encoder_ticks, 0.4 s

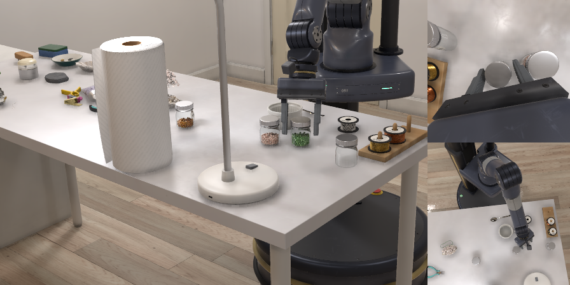R joints 27 42 98 16 18 153, 516 -209 39, 38 -10 -92, -24 -97 1, 62. Torso joints 414. Camera 2070 -439 636, -93 1 -37, 4 100 -5
2352,2525,3164,2226,2248,3793,62,414

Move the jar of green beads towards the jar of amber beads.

2352,2525,3164,2224,2249,3793,35,414
